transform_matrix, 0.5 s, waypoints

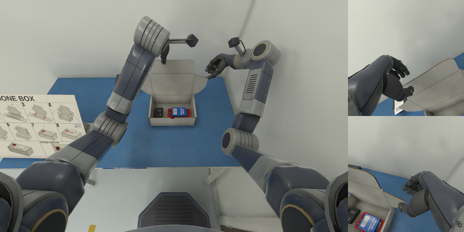R 643 -165 1021, 0 57 -82, 100 1 0, 31, tips 15 24 124, 21 70 126, 4 70 125, -12 70 122, -27 73 109. L 625 39 1116, 32 1 -95, -95 -1 -32, 31, tips 15 -24 124, 21 -69 125, 4 -71 125, -12 -71 122, -27 -73 109. Base. Head 0 55. Camera 107 -1 1445, 57 0 -82, 0 -100 0
right matrix: -0.005 1.000 -0.004 0.643 0.821 0.006 0.571 -0.165 0.571 0.000 -0.821 1.021; gripper: 0.031; thumb: 0.015 0.024 0.124; index: 0.021 0.070 0.126; middle: 0.004 0.070 0.125; ring: -0.012 0.070 0.122; little: -0.027 0.073 0.109
left matrix: 0.010 -0.947 0.323 0.625 -1.000 -0.007 0.010 0.039 -0.007 -0.323 -0.947 1.116; gripper: 0.031; thumb: 0.015 -0.024 0.124; index: 0.021 -0.069 0.125; middle: 0.004 -0.071 0.125; ring: -0.012 -0.071 0.122; little: -0.027 -0.073 0.109
base: 0.000 0.000 0.000
head: -0.001 0.959

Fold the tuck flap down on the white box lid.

right matrix: -0.005 1.000 -0.005 0.643 0.821 0.006 0.571 -0.165 0.571 -0.001 -0.821 1.021; gripper: 0.032; thumb: 0.015 0.023 0.124; index: 0.021 0.070 0.125; middle: 0.004 0.069 0.125
left matrix: 0.010 -0.941 0.337 0.637 -1.000 -0.007 0.008 0.039 -0.005 -0.337 -0.941 1.114; gripper: 0.029; thumb: 0.015 -0.026 0.124; index: 0.021 -0.067 0.125; middle: 0.004 -0.068 0.125; ring: -0.012 -0.069 0.122; little: -0.027 -0.070 0.109
